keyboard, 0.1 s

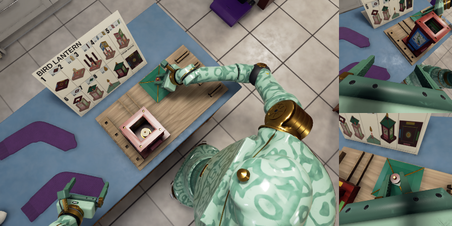R -53 1003 385, -64 75 19, 29 0 96, 23. L -283 841 -67, 8 78 62, 99 -1 -12, 110. Base. Camera 1938, 0 98 22, 100 0 0

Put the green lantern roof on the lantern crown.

R> a1 r6 x23
